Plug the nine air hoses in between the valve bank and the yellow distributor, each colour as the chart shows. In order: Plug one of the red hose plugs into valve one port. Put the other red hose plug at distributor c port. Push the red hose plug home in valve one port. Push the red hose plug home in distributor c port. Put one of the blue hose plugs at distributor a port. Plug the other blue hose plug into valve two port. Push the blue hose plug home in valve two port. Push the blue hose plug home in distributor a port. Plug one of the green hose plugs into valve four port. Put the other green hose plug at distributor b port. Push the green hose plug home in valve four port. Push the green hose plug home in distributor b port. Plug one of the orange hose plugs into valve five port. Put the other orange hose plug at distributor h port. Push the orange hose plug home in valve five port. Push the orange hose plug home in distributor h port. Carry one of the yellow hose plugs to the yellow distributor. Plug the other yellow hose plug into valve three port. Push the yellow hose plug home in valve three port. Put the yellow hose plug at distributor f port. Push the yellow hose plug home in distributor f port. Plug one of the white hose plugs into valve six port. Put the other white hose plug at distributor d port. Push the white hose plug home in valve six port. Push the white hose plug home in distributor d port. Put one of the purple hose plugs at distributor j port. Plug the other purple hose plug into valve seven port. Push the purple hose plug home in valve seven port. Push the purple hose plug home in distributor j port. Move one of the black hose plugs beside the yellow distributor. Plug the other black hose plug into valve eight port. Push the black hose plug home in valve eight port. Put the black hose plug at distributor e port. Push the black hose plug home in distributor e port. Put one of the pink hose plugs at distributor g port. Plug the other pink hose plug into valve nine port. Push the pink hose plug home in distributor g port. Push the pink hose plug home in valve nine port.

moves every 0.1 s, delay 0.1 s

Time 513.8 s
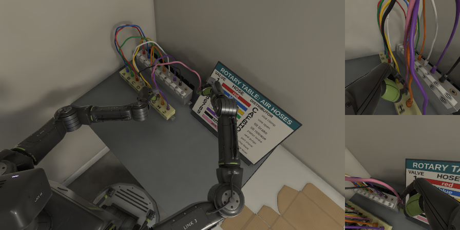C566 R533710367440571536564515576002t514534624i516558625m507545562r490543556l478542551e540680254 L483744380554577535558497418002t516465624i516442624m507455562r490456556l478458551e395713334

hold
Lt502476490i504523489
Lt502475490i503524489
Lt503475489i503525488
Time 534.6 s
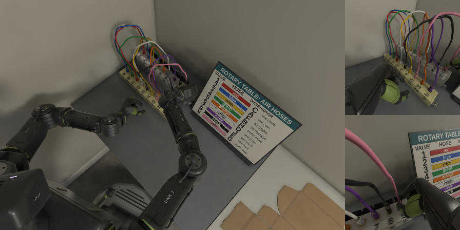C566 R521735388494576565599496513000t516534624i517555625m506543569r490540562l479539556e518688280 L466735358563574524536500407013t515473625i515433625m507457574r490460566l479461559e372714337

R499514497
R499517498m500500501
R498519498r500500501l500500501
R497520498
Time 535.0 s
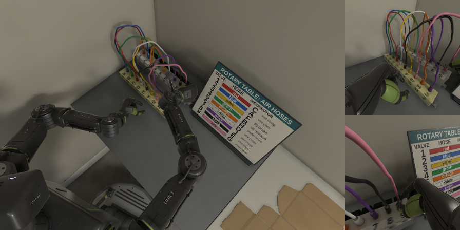C566 R521737387495575565599496513001t518533624i517555625m506543569r490541561l479540555e518689280 L466735358563574524536500407013t515473625i515433625m507457574r490460566l479461559e372714337

R497517498
Ri501491497
Rt499508498i501490497
Rt500509498i502489497r500500499l500500499
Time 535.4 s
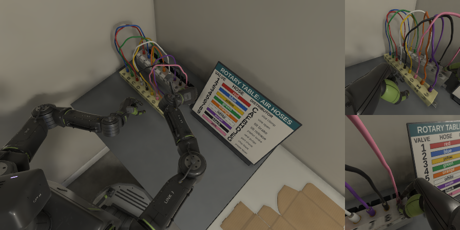C566 R521741387495576565599496512001t517534624i516557625m506543570r490541562l479540556e517691280 L467735359563574524536500407013t515473625i515433625m507457574r490460566l479461559e372714337

R498503500t500507499i501492498
R499503500t500502499i500498499r499500500l501500500
R499502500t500498500i500501500r500500501l500500501
R499500500t500496500i500504500
R499495500
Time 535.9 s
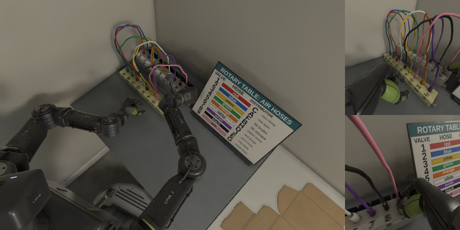C566 R521741387494576564599497513003t517532624i516558626m506544570r490541562l479540556e517691280 L466735359563574524536500407013t515473625i515433625m507457574r490460566l479461559e372714337

R499485499e501490502
R499478497t500501500
R499484496i499503500
Rt499500500m500500502r500500502l500500501
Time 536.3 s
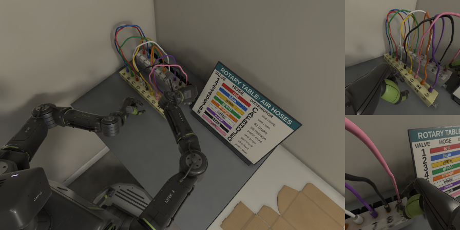C566 R520735387494576564599496513006t517531624i516561626m506544570r491541563l478540557e519687279 L466735359563574524536500407013t515473625i515433625m507457574r490460566l479461559e372714337

Ri499503500l501499502
Rm500500502l501499502
Rm500500502r500500502l500500501
Rt499499501i500501500m500500502l500500501
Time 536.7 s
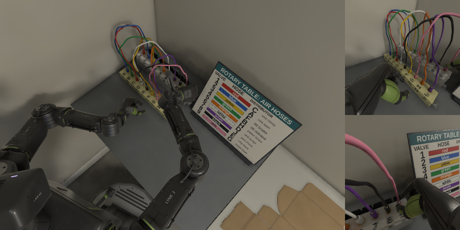C566 R520735387494576564599497513008t516530624i515564626m506544572r491541565l479539559e519687279 L466735359563574524536500407013t515473625i515433625m507457574r490460566l479461559e372714337

R499494493t499497501i500503500m500500502 L498498497
R498487484501500501500t499497500 L496496496
R497479474 L493493495
R496475467501500501500 L491491494
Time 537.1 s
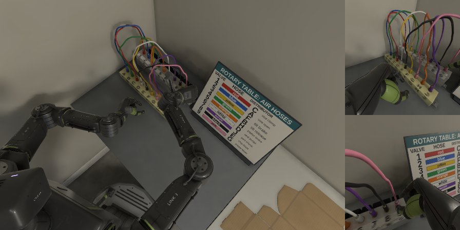C566 R520730380494576565599497513012t515528624i515566626m506544574r491541566l479539559e525685275 L465734358563574524536500407013t515473625i515433625m507457574r490460566l479461559e371714337

R495472463502500502500e523484477 L490490493
R494473462 L490491494
R491476461 L490491494
R488480460498499500500 L490491494
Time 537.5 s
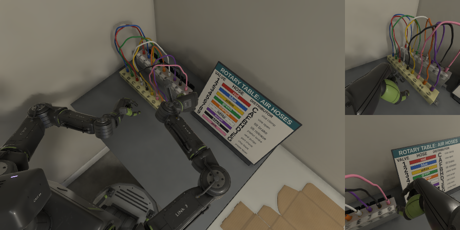C566 R517719364493574567599499512013t515527624i515566626m506544574r491541566l479539559e535679264 L460730355563574524536500407013t515473625i515433625m507457574r490460566l479461559e368713338

R486484459e513490481 L490491494
R484486459497499499500e510490482 L489491493e497498500
R483487459497499499500e509491484 L490491493e495495502
R483487459497499499500e508492485 L490491494e494495502
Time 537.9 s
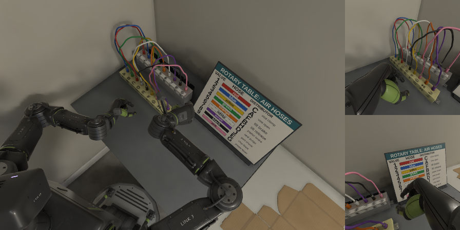C566 R511713346492577564599498514013t515527624i515566626m506544574r491541566l479539559e540675255 L456727352563574524536500407013t515473625i515433625m507457574r490460566l479461559e365712338

R486488464497499499500e506493488 L491492495e495496501
R489492472497499499500e504494491 L493494495e497497501
R493495484 L496496497
R497498494 L498498499
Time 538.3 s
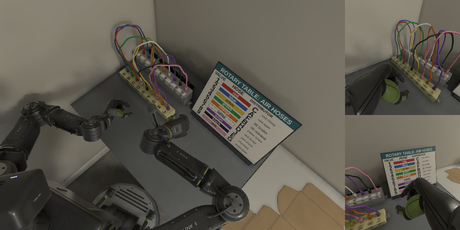C566 R506709334493579561599497515013t515527624i515566626m506544574r491541566l479539559e542672251 L453724350563574524536500407013t515473625i515433625m507457574r490460566l479461559e363710339

hold
R500499499
hold
hold
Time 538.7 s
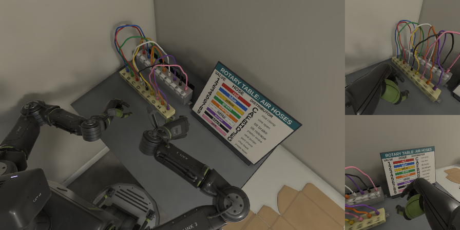C566 R506709333493579561599498515013t515527624i515566626m506544574r491541566l479539559e542672251 L453724351563574524536500407013t515473625i515433625m507457574r490460566l479461559e363710339

hold
hold
hold
hold
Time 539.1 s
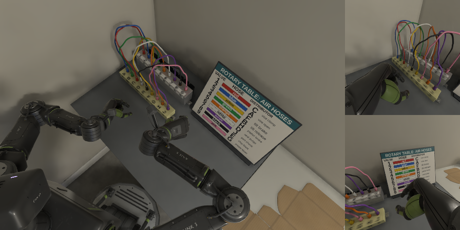C566 R506709333493579561599498515013t515527624i515566626m506544574r491541566l479539559e542672251 L453724351563574524536500407013t515473625i515433625m507457574r490460566l479461559e363710339

hold
hold
hold
hold
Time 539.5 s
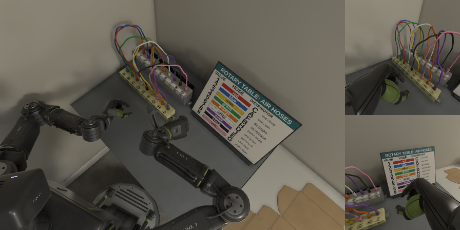C566 R506709333493579561599498515013t515527624i515566626m506544574r491541566l479539559e542672251 L453724351563574524536500407013t515473625i515433625m507457574r490460566l479461559e363710339

done
